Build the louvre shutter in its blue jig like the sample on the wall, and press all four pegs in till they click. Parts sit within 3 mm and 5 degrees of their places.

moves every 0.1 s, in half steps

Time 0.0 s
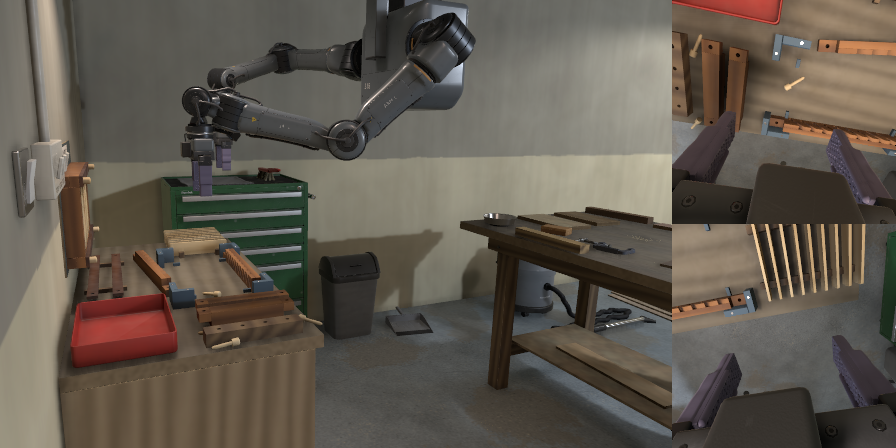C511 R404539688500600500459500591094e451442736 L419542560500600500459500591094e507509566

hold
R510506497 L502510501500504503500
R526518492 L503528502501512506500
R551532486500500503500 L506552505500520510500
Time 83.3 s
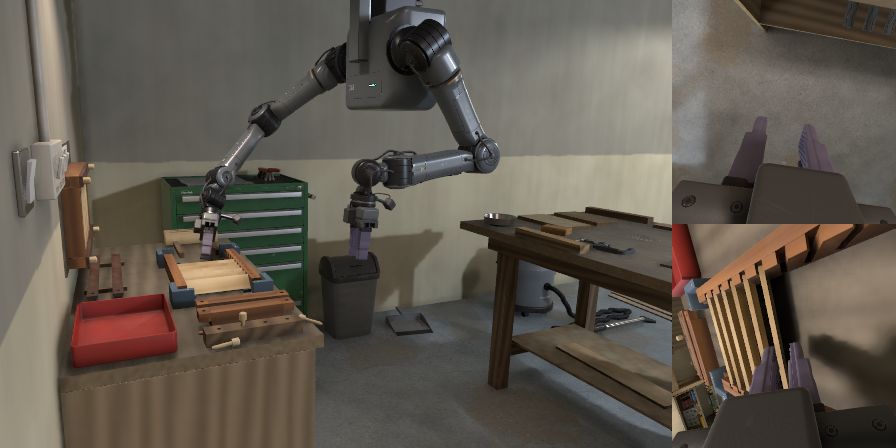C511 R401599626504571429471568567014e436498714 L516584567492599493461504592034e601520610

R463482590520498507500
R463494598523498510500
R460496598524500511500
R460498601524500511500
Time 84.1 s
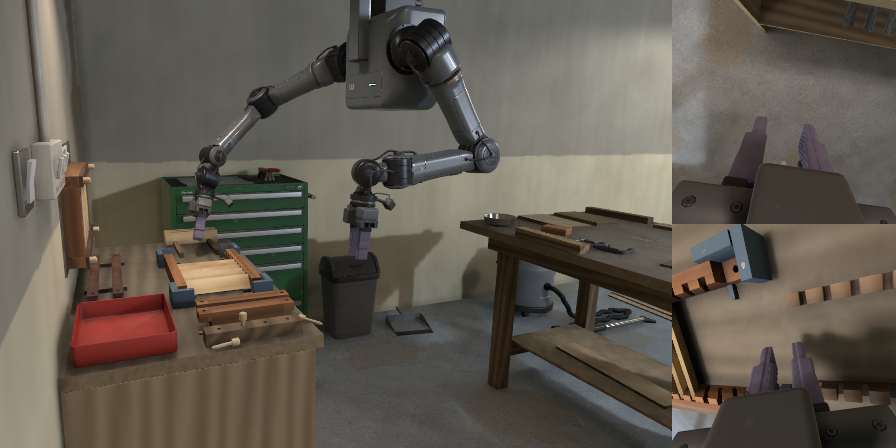C511 R383597670491591459462535586018e432481731 L516584567492599492461504592034e601519609

R460496601524500511500
R459496600524500511500e497476518
R459494600524500511500e495476514
R460494598524500511500
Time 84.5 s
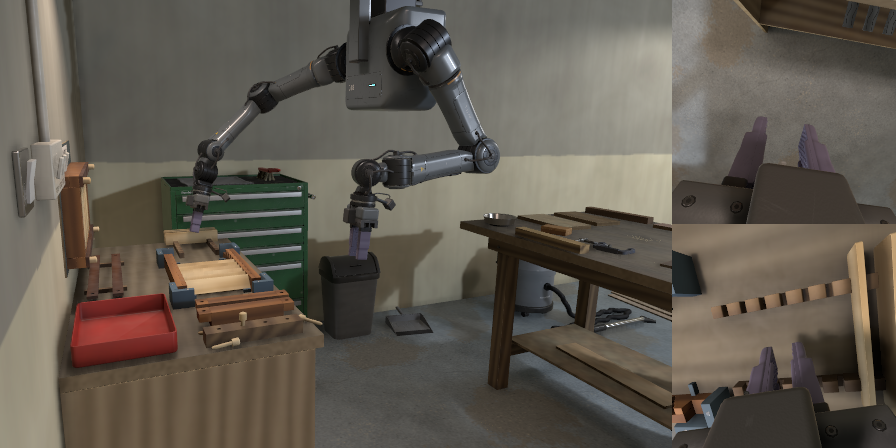C511 R375596689484595474460517590018e432476736 L516584567492599492461504592034e601520610

R465496589521500509500
R470496575520500507500
R477496553514500505500
R486498532508500503500
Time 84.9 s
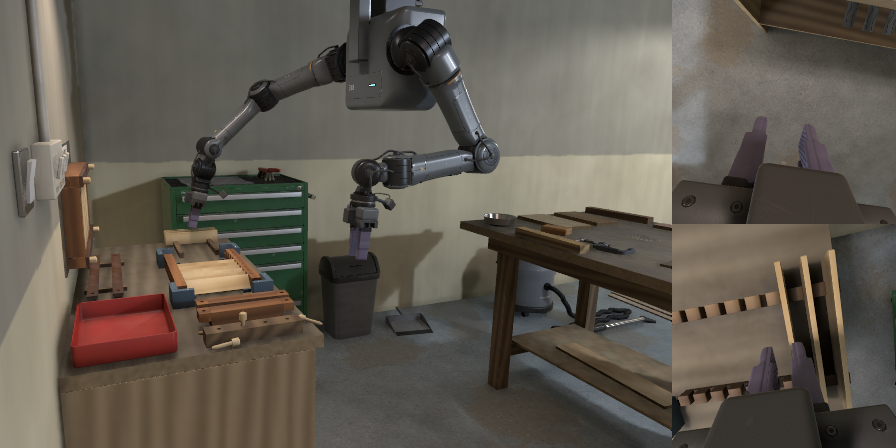C511 R368595707478597488459502591018e432475738 L516584567492599492461504592034e601520609

R493500515
R499500504502500501500
R500500500
hold
hold
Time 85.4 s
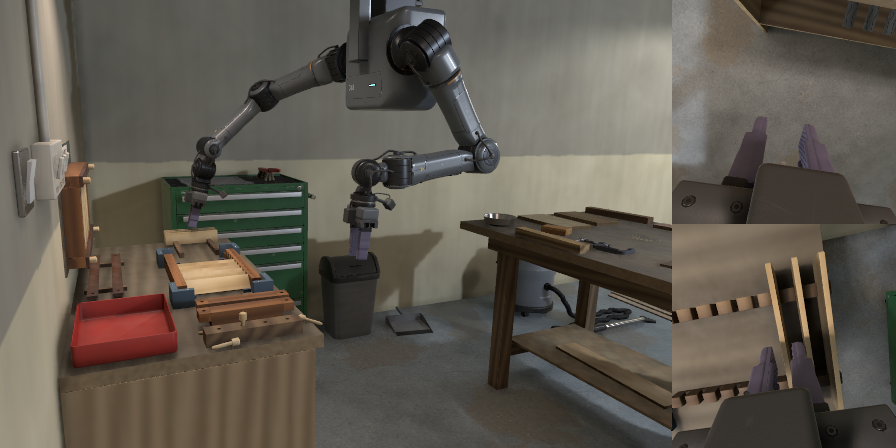C511 R368595708478597490459500591018e432475738 L516584567492599492461504592034e601520609

hold
hold
R500500497
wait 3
R502518501
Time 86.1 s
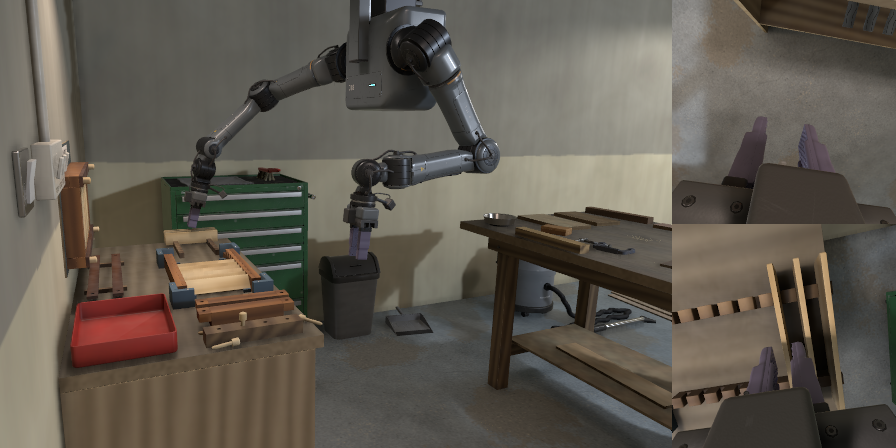C511 R368595708478597489459500591018e432475738 L516584567492599492461504592034e601520609

R502536501502500501500
R503540500
R500530500
R499516502
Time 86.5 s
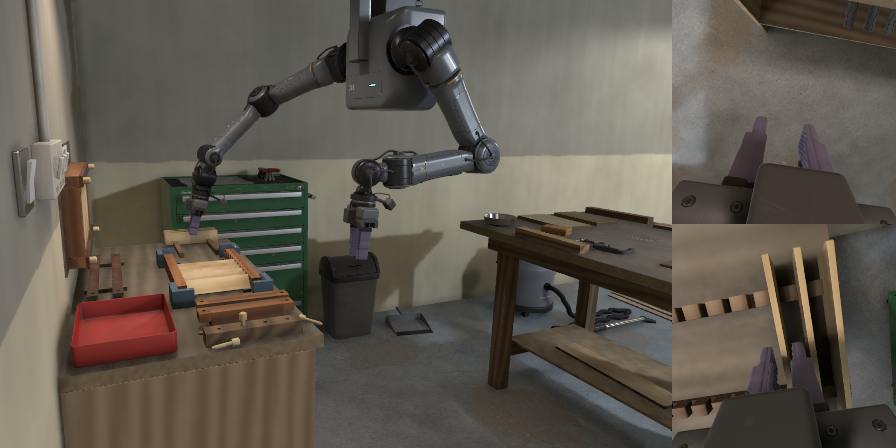C511 R368602708477597490459500591018e432480734 L516584567492599492461504592034e601520609

R500504500
hold
R500500500500500500482
hold
hold
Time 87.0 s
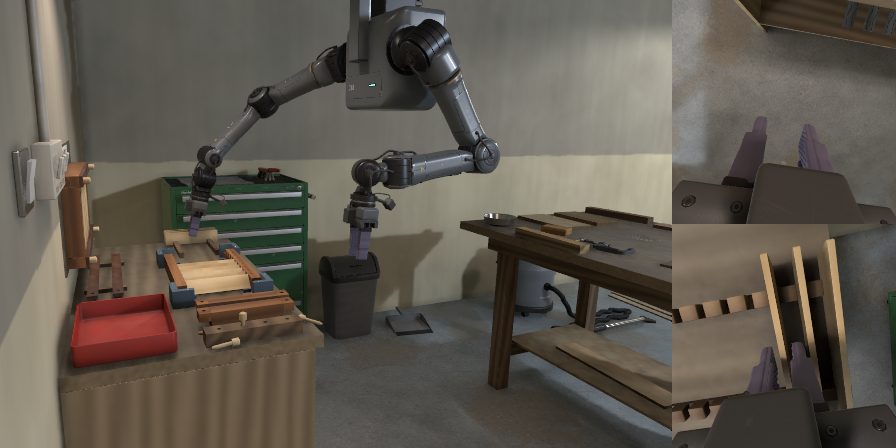C511 R368603708477597490459500591018e433481733 L516584567492599492461504592034e601520609

hold
hold
hold
R500496500
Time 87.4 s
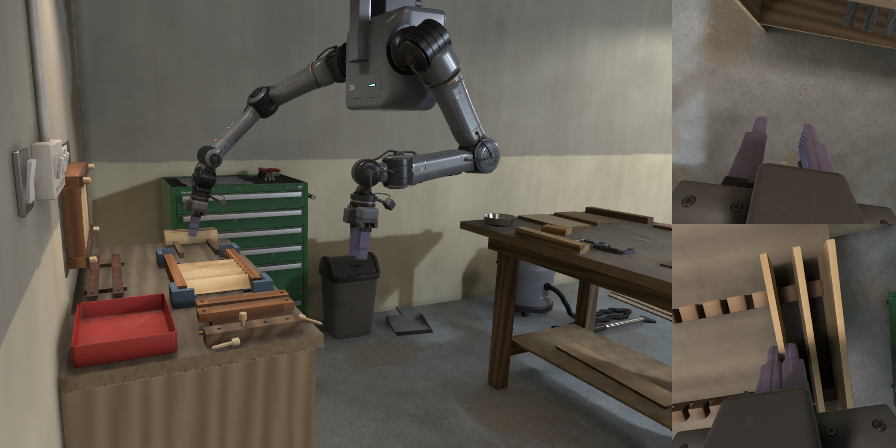C511 R368603708477597490459500591005e433481733 L516584567492599492461504592034e601520609

R500476500e496476512
R501452498
R503426487497500498500
R512418469491500495500
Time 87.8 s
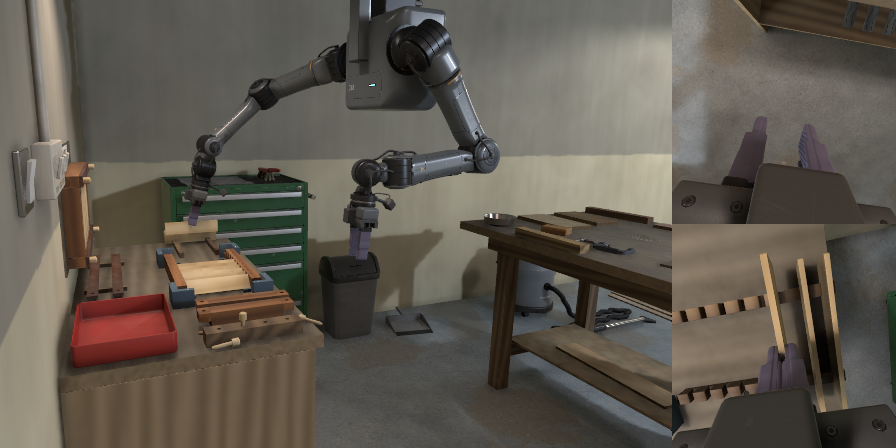C511 R369590706478597488459502591005e432473739 L516584567492599493461504592034e601520610

R524444435482500491500
R539480404473500486500e497494498
R545500388470500487500
R544502387470500487500
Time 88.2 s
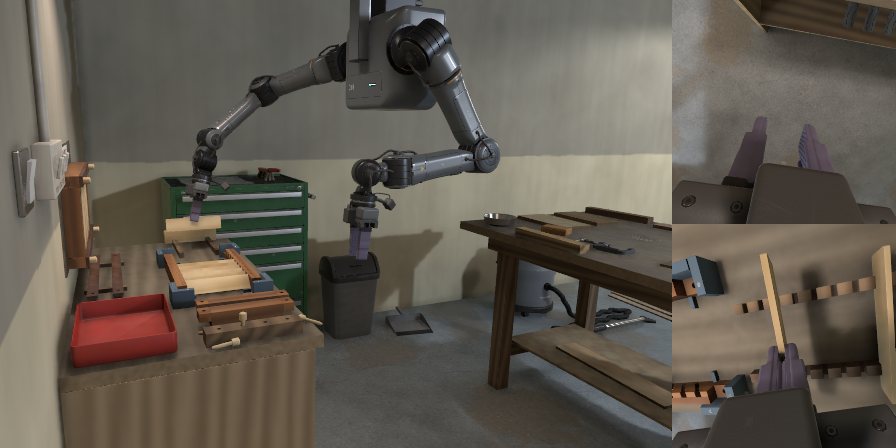C511 R376586688485595472460520589005e432470741 L516584567492599492461504592034e601519609

R544504390468500486500
R543504392468500486500
R544504390470500487500e497526475
R542502389470500487500
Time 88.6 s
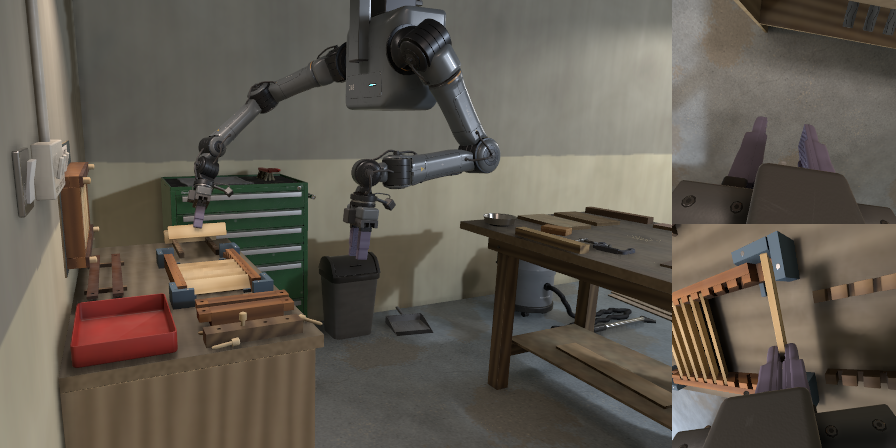C511 R387587660496585448464548580005e432477736 L516584567492599492461504592034e601519609

R541502390470500487500
R542510396470500487500
R537522410473500489500
R530534428479500491500
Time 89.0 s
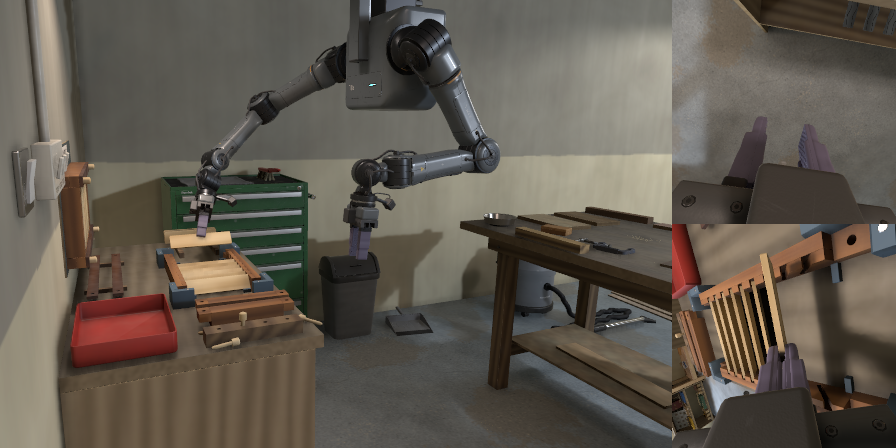C511 R395590638504572431470567568005e433487728 L516584567492599492461504592034e601519609

R518534453486500495500
R508528476492500497500
R503516492
hold
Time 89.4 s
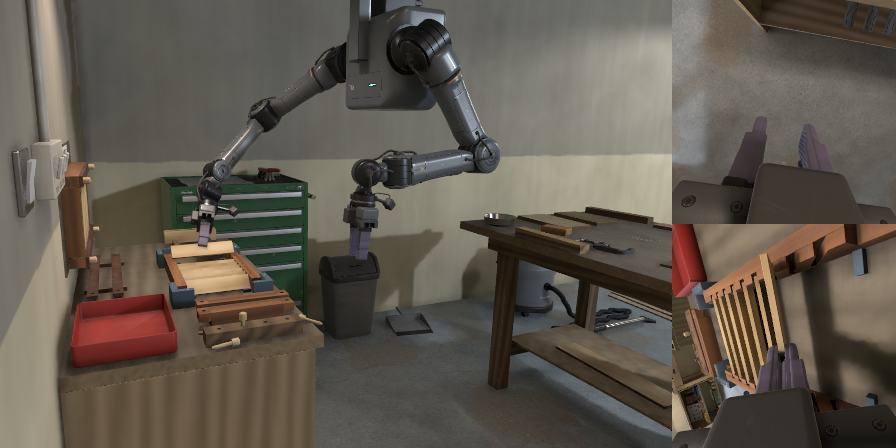C511 R398595633506568427471571564005e435494721 L516584567492599492461504592034e601519609

hold
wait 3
R499500502
hold
hold
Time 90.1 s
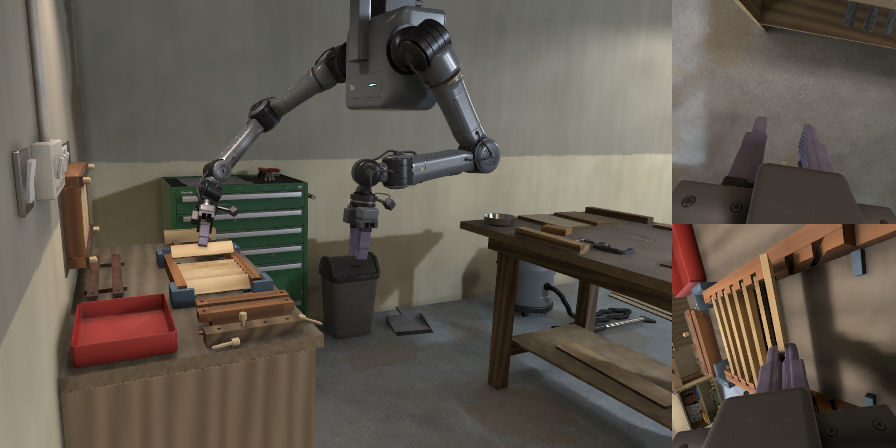C511 R397595633506569427471571565005e435494721 L516584567492599492461504592034e601519609

hold
R502504494e498498493
R507512488e500504487
R510520480e503514480
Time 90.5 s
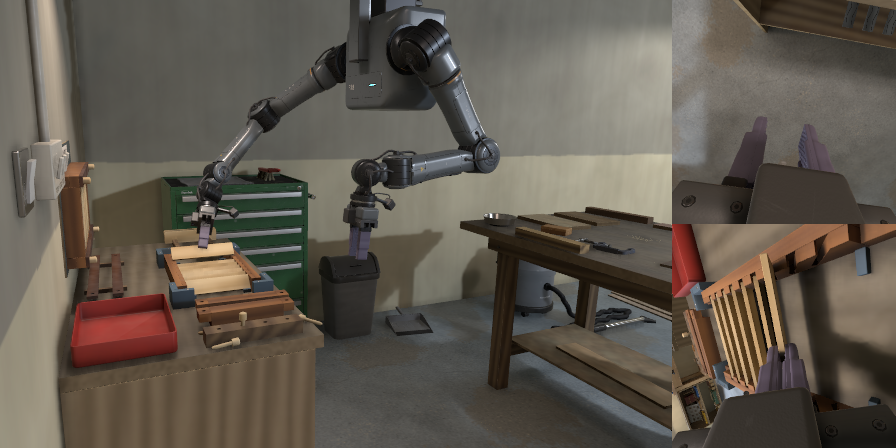C511 R398597631506569427471571565005e435494720 L516584567492599492461504592034e601519609

R514528475e508520473
R512528474e508522470
R512528474e509520469
R511524479e509518472
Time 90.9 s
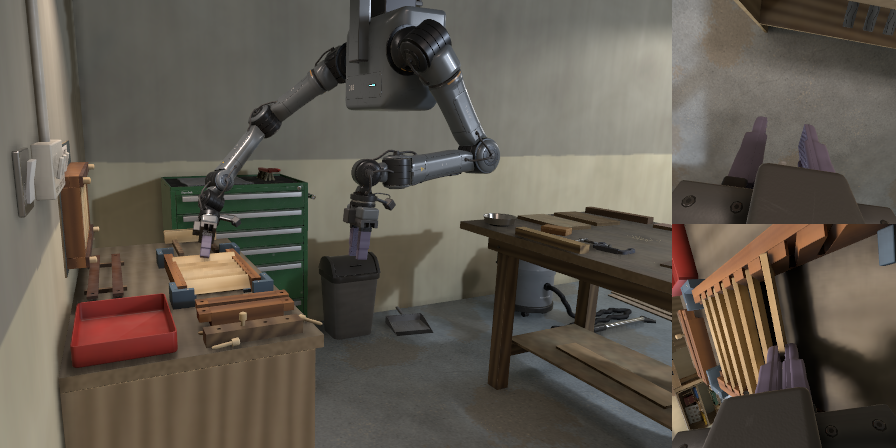C511 R401603626506569427471571564005e437499713 L516584567492599492461504592034e601520609

R508518483e509512479
R505510491e504506488
R501504498e501502496
hold
hold
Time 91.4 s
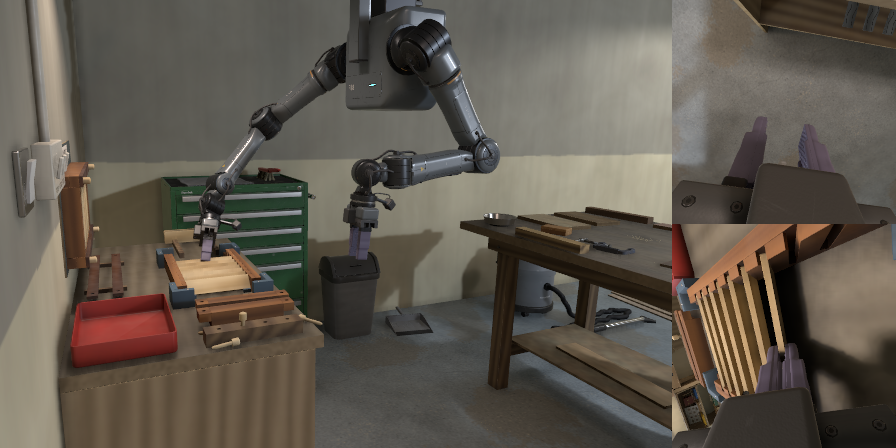C511 R402605624506569427471571565005e438500710 L516584567492599492461504592034e601520609

R502500501500500500510
R502500501500500500509
hold
hold
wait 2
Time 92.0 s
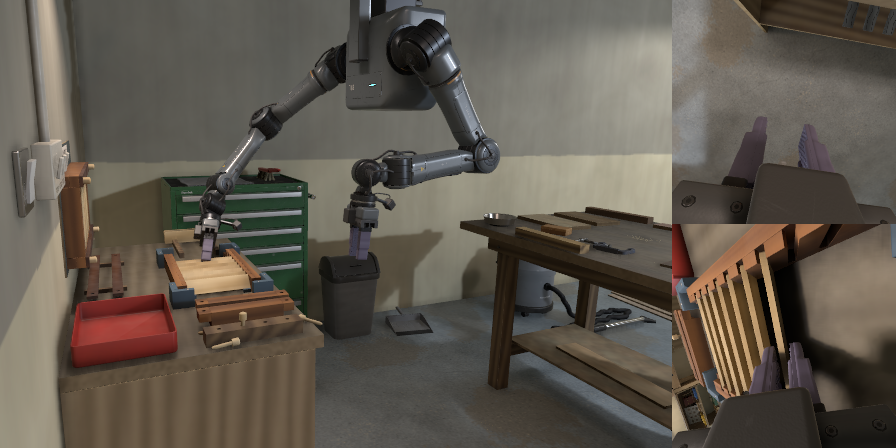C511 R402605624506569427471571565014e438500710 L516584567492599492461504592034e601520609

R497496500
R493486512
R486474527
R475468556506500502500
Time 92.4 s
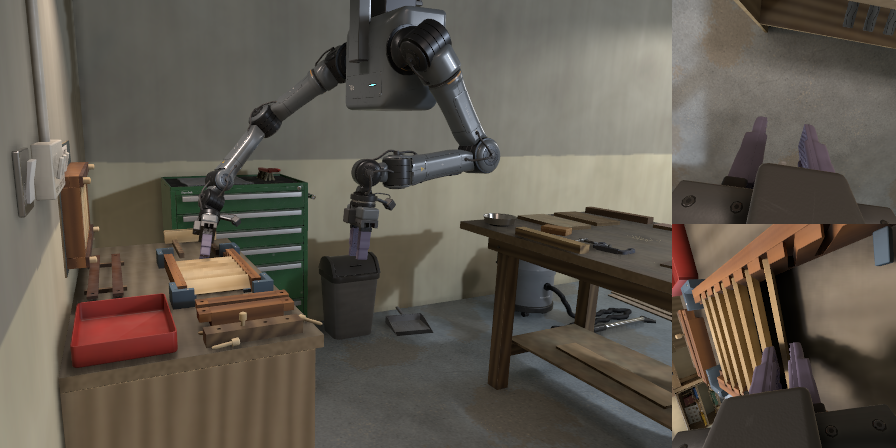C511 R400601629505569428471570565014e437498714 L516584567492599492461504592034e601520609

R466470577514500505504
R463480590518500509500
R463492595523500510500e487458540
R461498596524500511500e487458533
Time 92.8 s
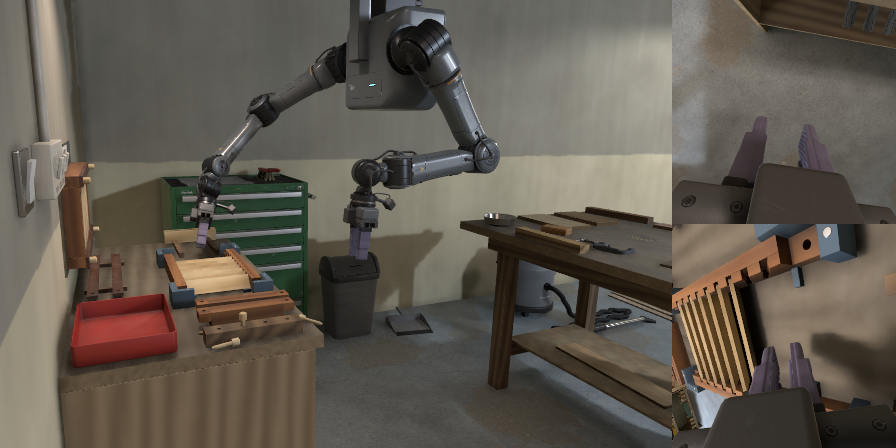C511 R391597649500579439467557575017e434489725 L516584567492599493461504592034e601520610

R460498598524500511500e491464531
R462498599524500511500e495470529
R462498599524500511500e496472525
R459496597524500511500
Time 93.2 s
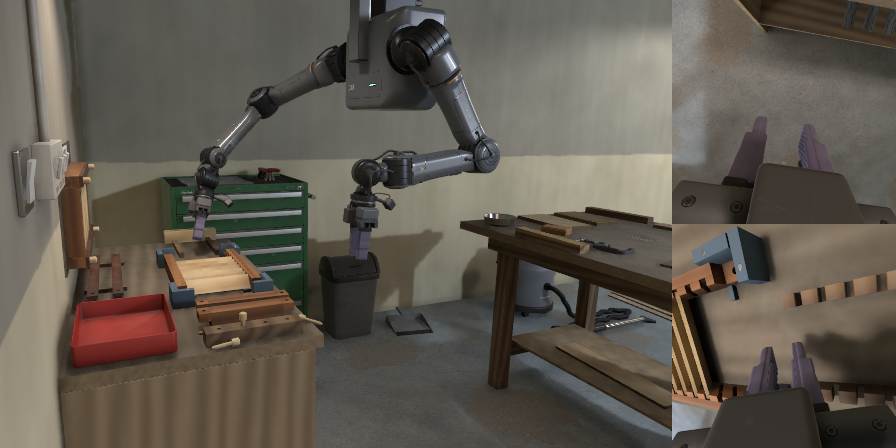C511 R383597671492589455462539584018e432481732 L516584567492599492461504592034e601519609

R459496597525500509500
R460496598525500509500
R460496598524500511500
R462496599524500511500e497482510
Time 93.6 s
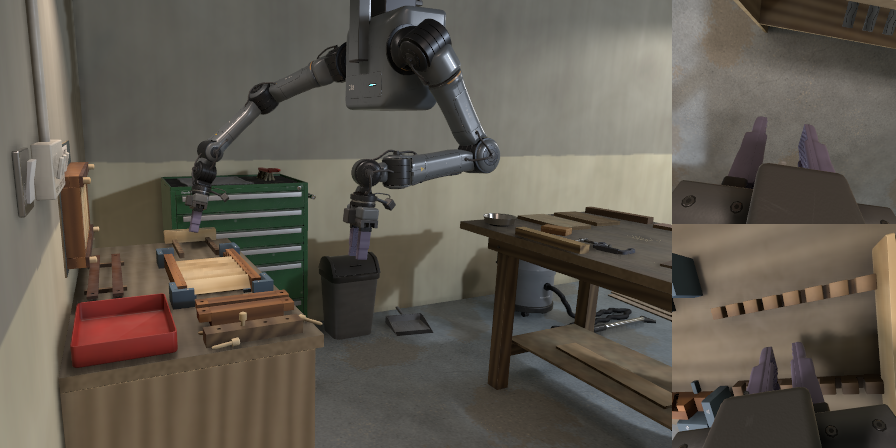C511 R374596693485595473460520590018e432477736 L516584567492599493461504592034e601519609

R461496596523500510500e497482508
R463494585521500509500
R471496574520500507500
R480496553514500505500
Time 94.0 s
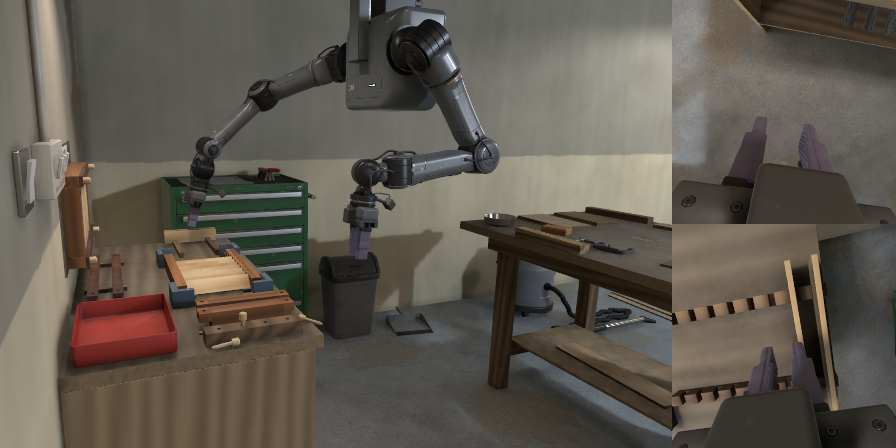C511 R367595710479597486459504591018e432475738 L516584567492599492461504592034e601520610

R487498533509500505500
R493500515
R499500504
hold
hold
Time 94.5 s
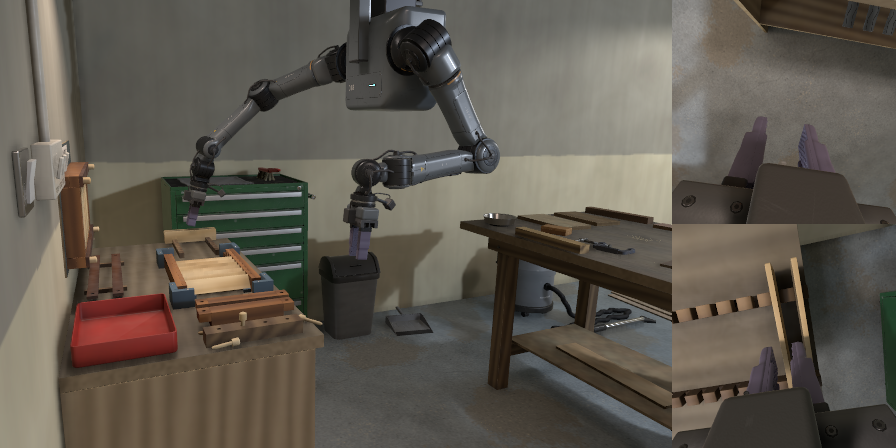C511 R365595714477597490459500591018e432474738 L516584567492599492461504592034e601520610

R500520497
R500538497
R502540497
R500530500
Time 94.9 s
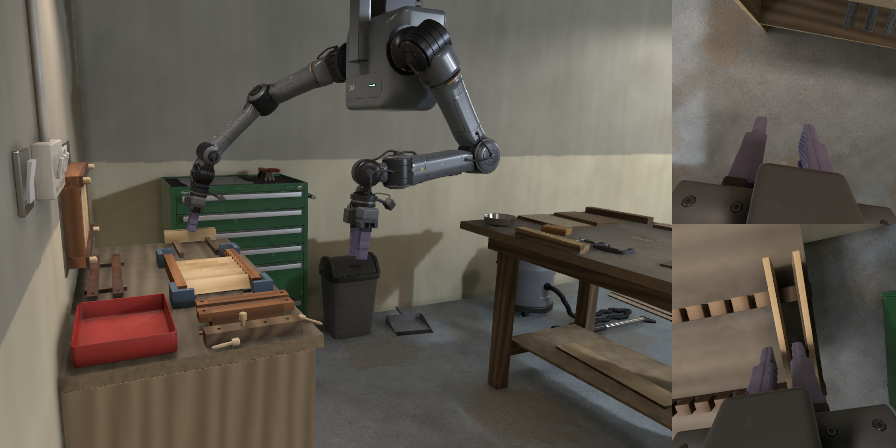C511 R365601714478597490459500591018e432479734 L516584567492599492461504592034e601520609

R499516502
hold
hold
R500498500500500500482
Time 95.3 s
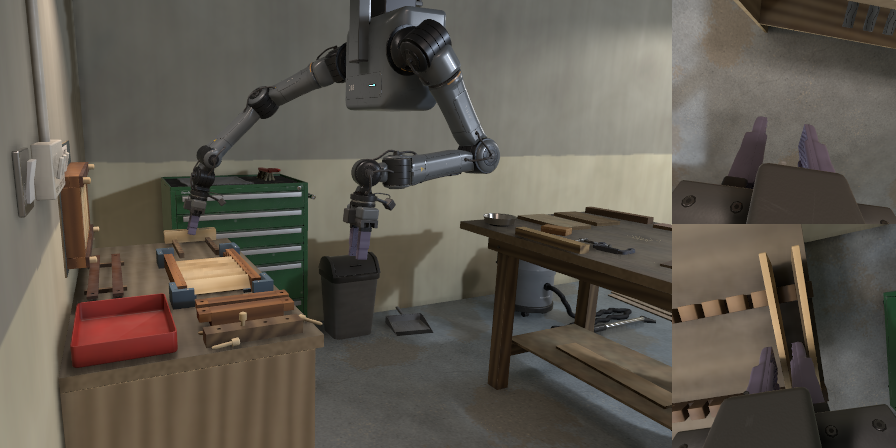C511 R365603714477597490459500591018e432481733 L516584567492599492461504592034e601520610

hold
hold
hold
hold
hold
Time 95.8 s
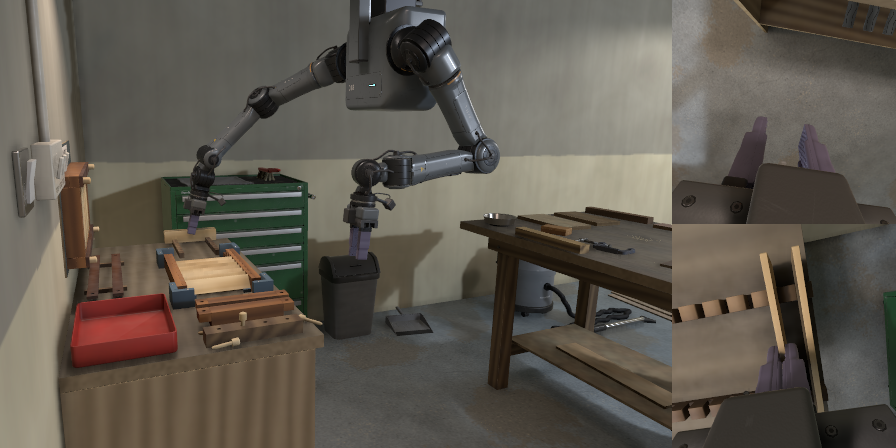C511 R365603714477597490459500591005e432481733 L516584567492599492461504592034e601520610

R500496500
R500478500
R500454497
R501426488496500499500e498440539
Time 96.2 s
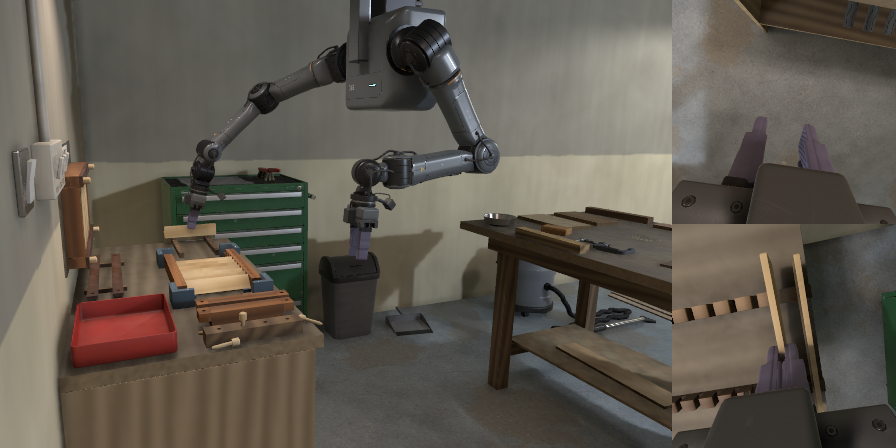C511 R365596714477597489459500591005e432477737 L516584567492599493461504592034e601520610

R511416473492500497500
R525444438482500491500
R539480404473498486500
R544500390471500485500
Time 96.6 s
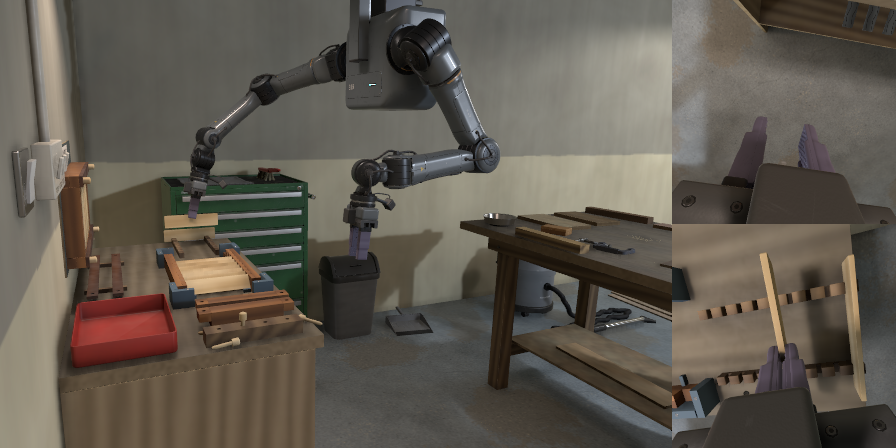C511 R372585698484595475459517590005e433469742 L516584567492599492461504592034e601519609

R544504390470500487500
R543504392468500486500e497518485
R543504392468500486500e496520479
R541500390468500486500e499526479
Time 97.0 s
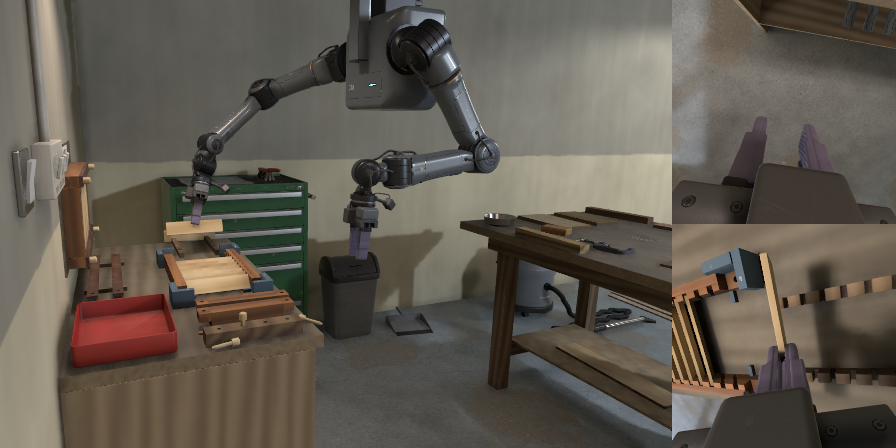C511 R380586676493589455462539584005e432473739 L516584567492599492461504592034e601519609

R543502392468500486500e501532478
R542506393470500487500e502538474
R542510396470500487500e504542468
R537520410473500489500
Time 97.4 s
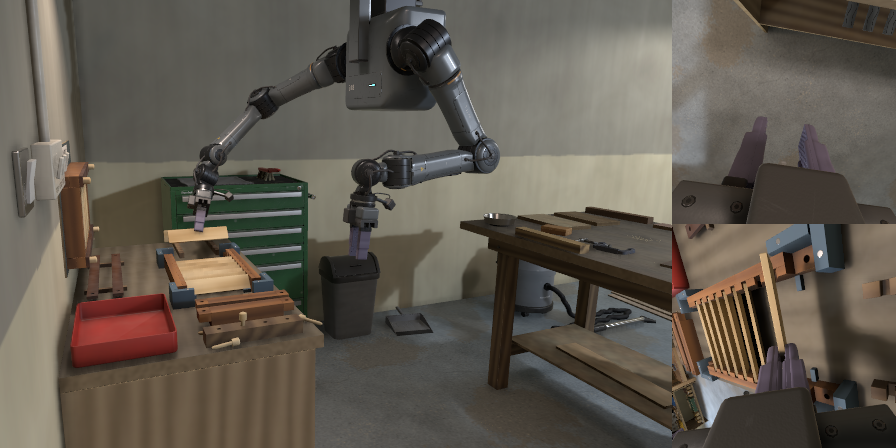C511 R390588650503575434468564570005e433482732 L516584567492599492461504592034e601520609

R529534429479500491500
R518536456486500495500
R508526476492500497500
R502514491
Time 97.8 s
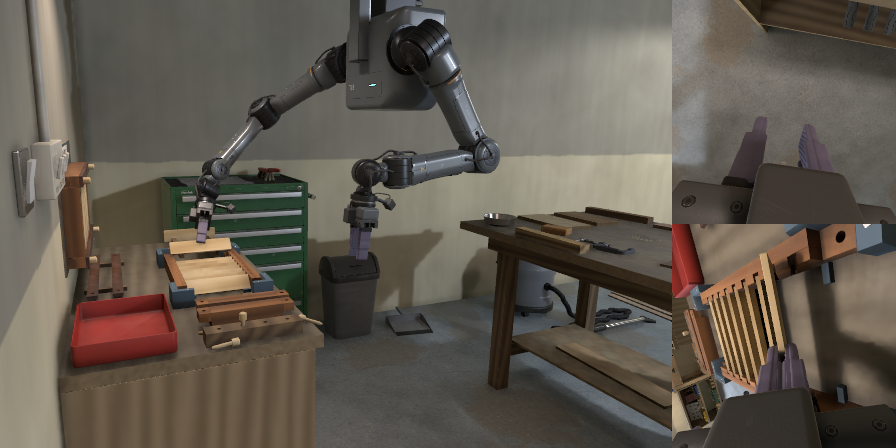C511 R394595641506568427471571564005e435491724 L516584567492599492461504592034e601520609

hold
hold
hold
R504504495
R509512489500502500500
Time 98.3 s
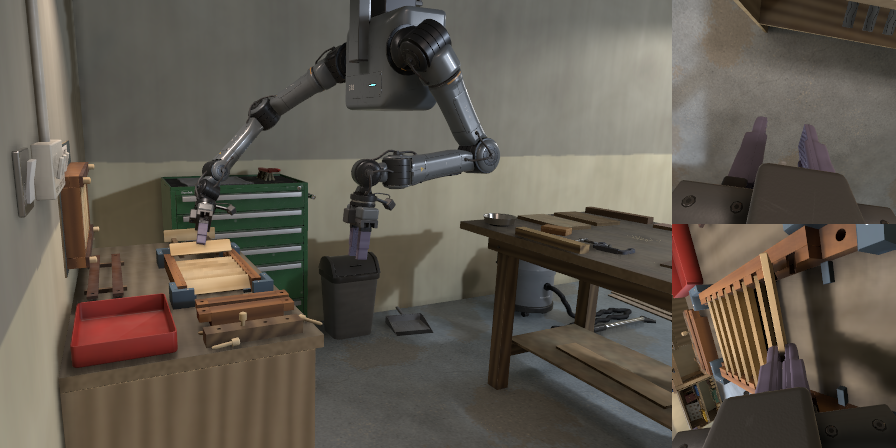C511 R395596640506568427471571564005e435492723 L516584567492599492461504592034e601520609

R512520481
R510526477
R512532474
R514530473
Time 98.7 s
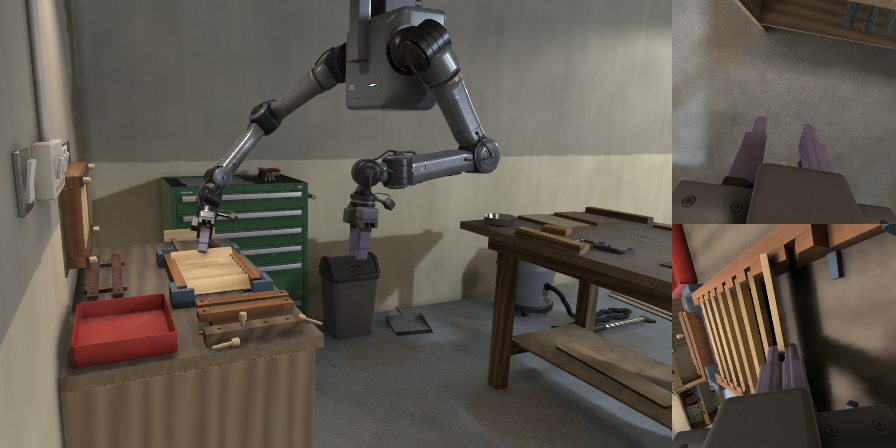C511 R397602635505568427471571564005e436496718 L516584567492599492461504592034e601520609

R511526479
R508518483
R505510491
hold
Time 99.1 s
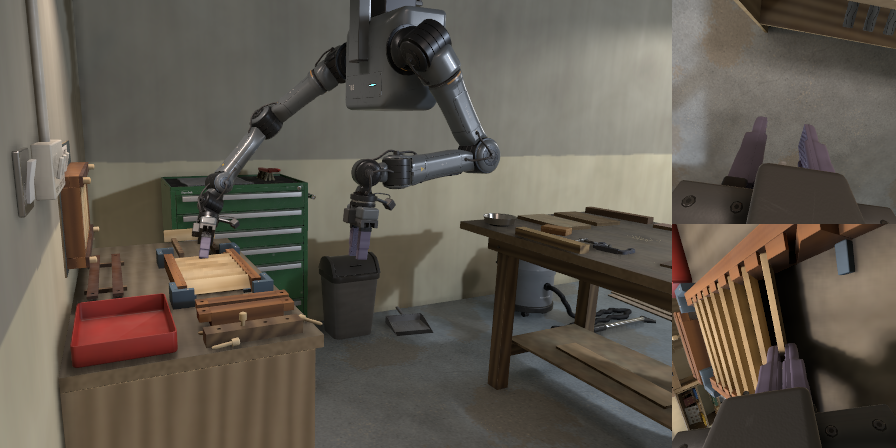C511 R398605632505568427471571564005e438500714 L516584567492599492461504592034e601520609

R502500501500500500500
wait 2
R500502500500500500510
R500502500500500500509
hold
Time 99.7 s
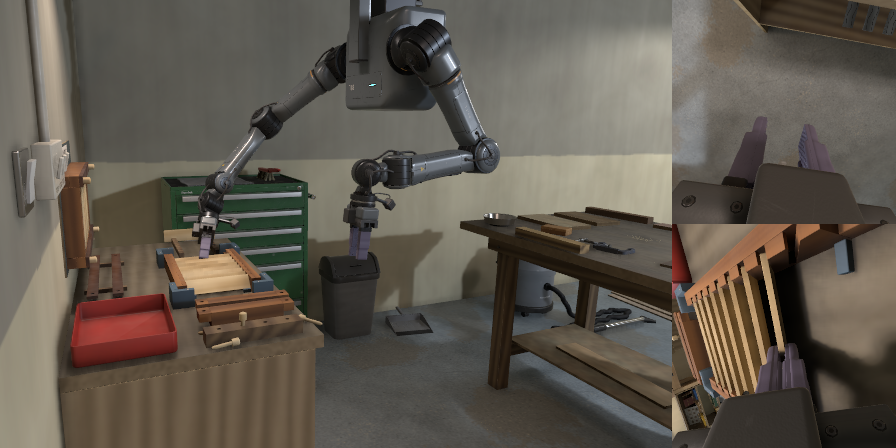C511 R398605632505568427471571564005e438500714 L516584567492599492461504592034e601520609

hold
hold
hold
R499496502
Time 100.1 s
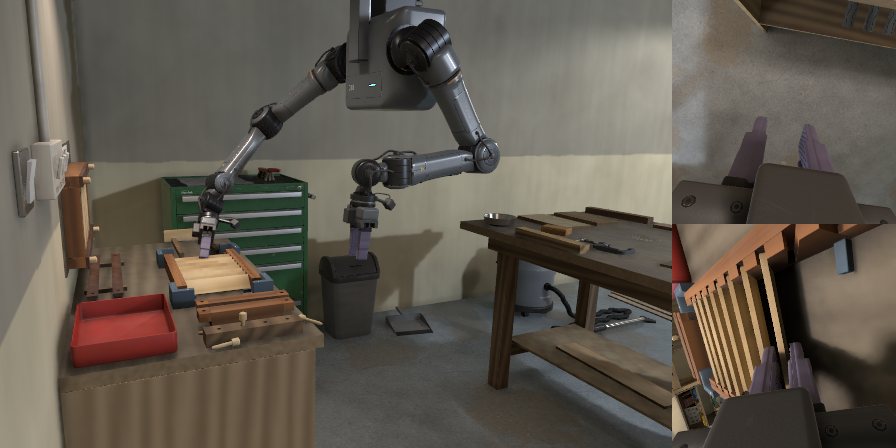C511 R398605632505568427471571564014e438500714 L516584567492599492461504592034e601520609

R493482515
R486468535502500501500
R473466565508500503500e483458548
R463472588515500507504e482450549
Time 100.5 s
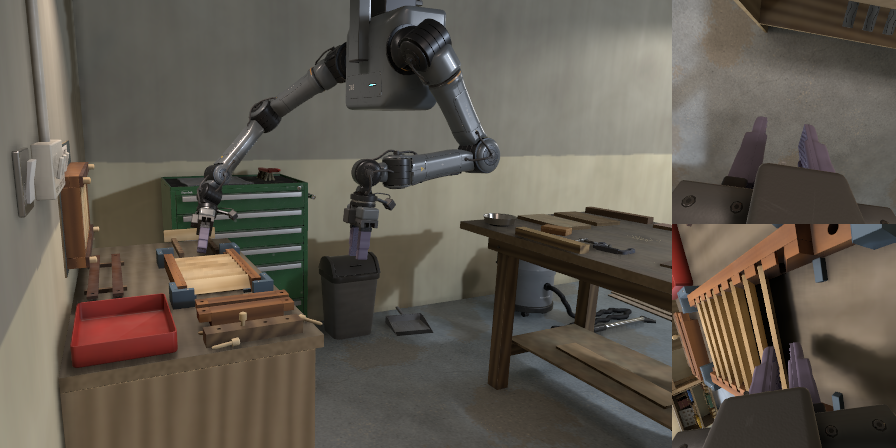C511 R395600640504570429470569566014e435494721 L516584567492599493461504592034e601519609

R458484601523500510500e485450546
R457494606527498511500
R458498607527498511500
R457496606527500511500
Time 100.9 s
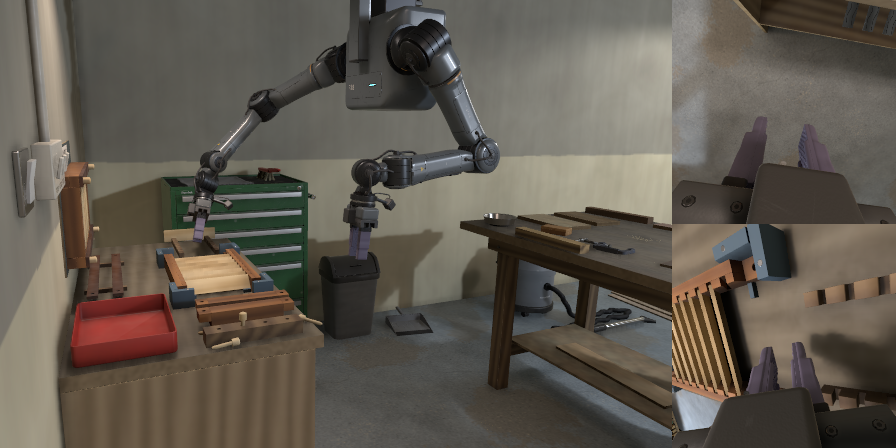C511 R385597663498582443465552578018e433484730 L516584567492599492461504592034e601520609

R457498608529500512500
R456496607527500514500
R456496607527500514500e497472518
R456496610529500512500e494474511
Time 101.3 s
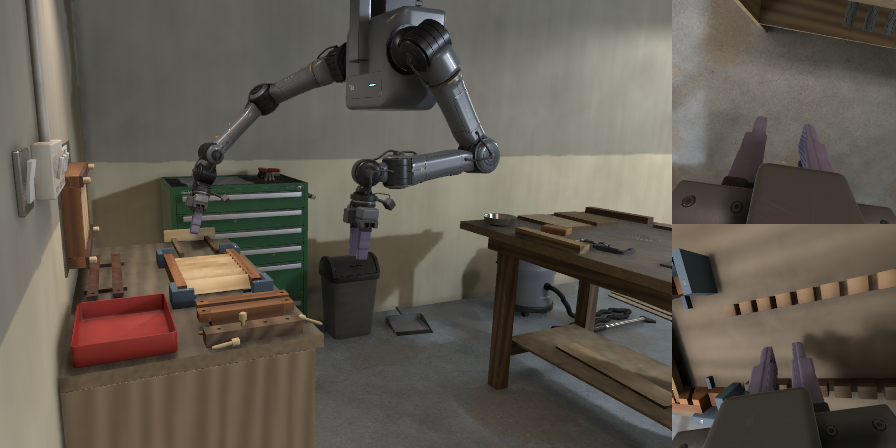C511 R375596690488593465460528587018e433478736 L516584567492599493461504592034e601519609

R456494607527500511500e498478509
R457494606527500511500
R460494598524500511500
R465494584523500510500
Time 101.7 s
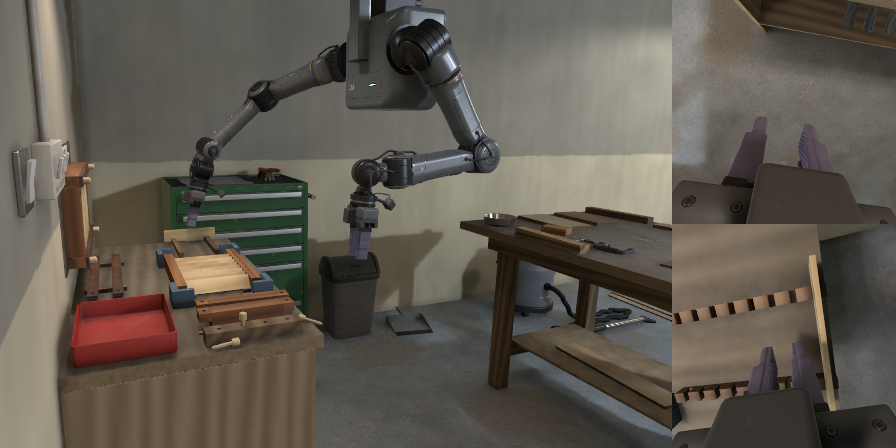C511 R365595713480597483459508591018e432475737 L516584567492599492461504592034e601519609

R475496562517500508500
R484498538511500506500
R494500518
R499500504
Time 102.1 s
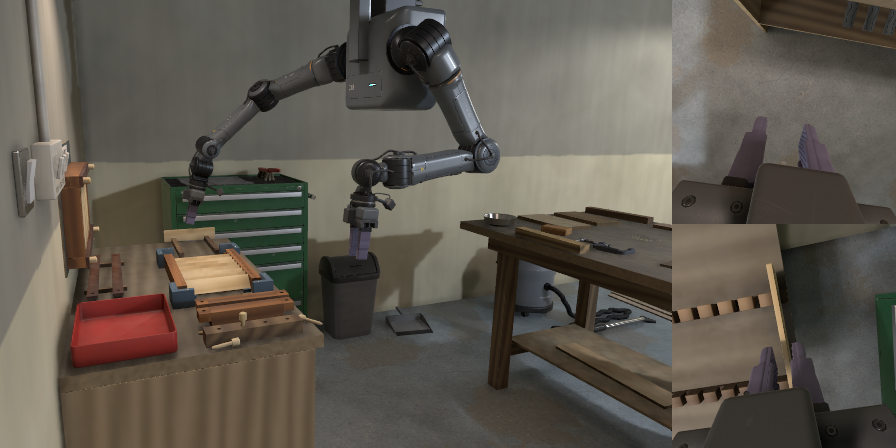C511 R362594720477597490459500591018e432475738 L516584567492599492461504592034e601519609

hold
hold
R500520500
R500538500
R502540497
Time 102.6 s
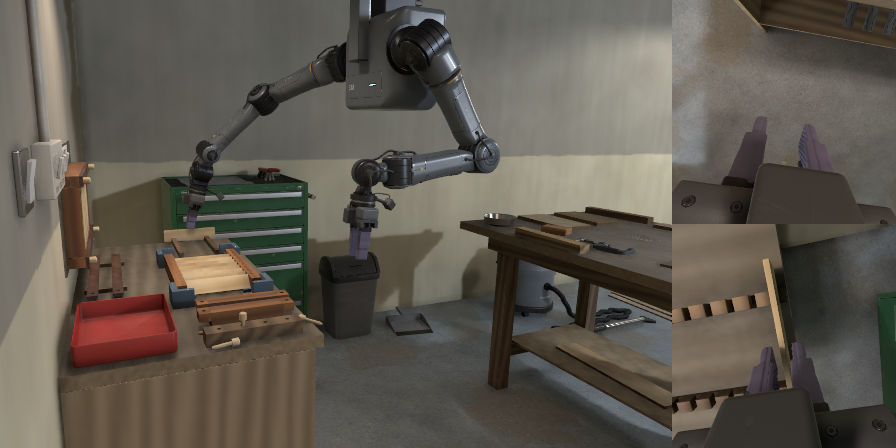C511 R362600720477597490459500591018e432478735 L516584567492599492461504592034e601519609

R501530498
R499516502
hold
R500500500
R500500500500502500482
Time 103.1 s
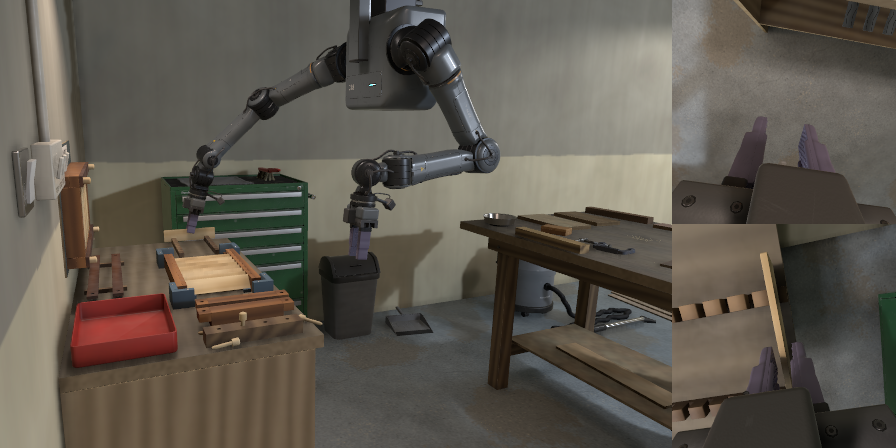C511 R362603720477597490459500591018e433482732 L516584567492599492461504592034e601519609

hold
hold
hold
hold
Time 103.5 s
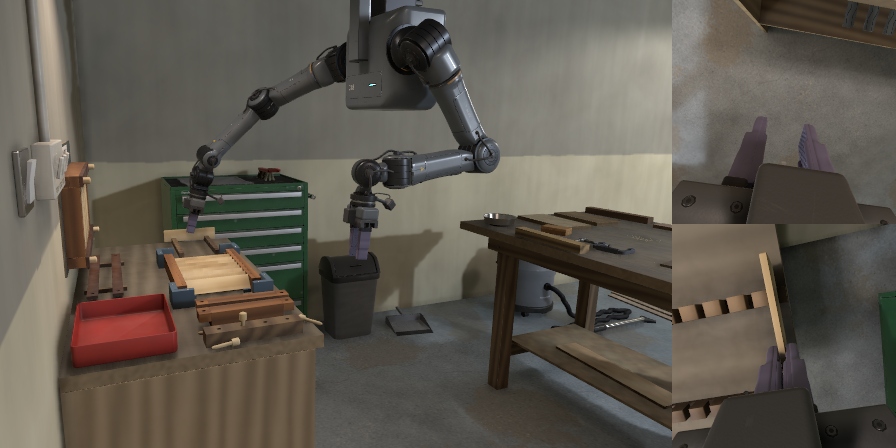C511 R362603720477597490460500591005e433482732 L516584567492599492461504592034e601519609

hold
R500496500
R500476500
R500454500e494454531
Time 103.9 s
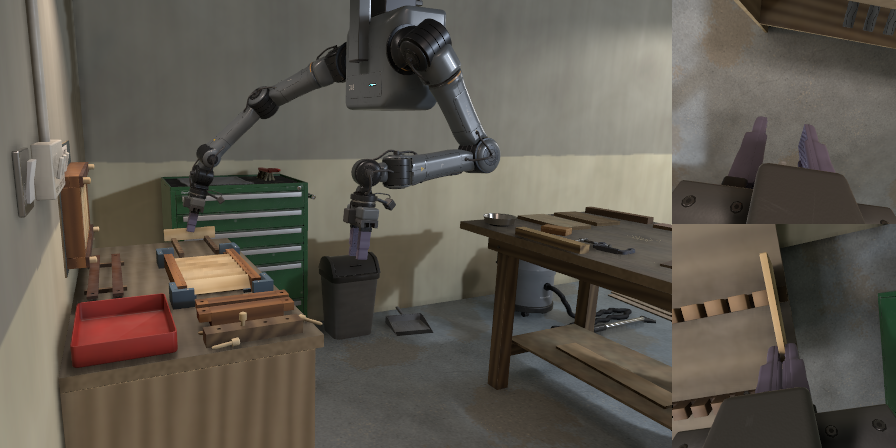C511 R363602720477597490460500591005e433480734 L516584567492599492461504592034e601519609

R503428490497500498500
R511416473494498495500
R523442440483498492500
R536478407473500486500
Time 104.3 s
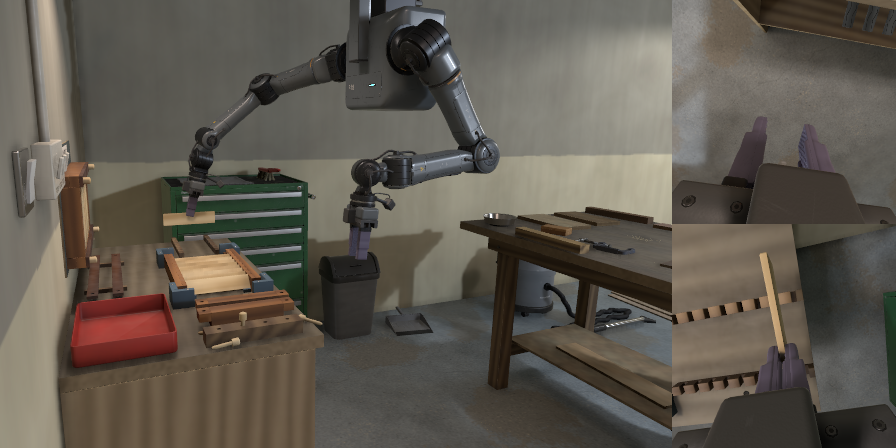C511 R365586714480597484459507591005e433468743 L516584568492599493461504592034e601520610

R544500390468500486500e501504496
R542504389468500486500
R540502392468500486500
R542504393468500486500
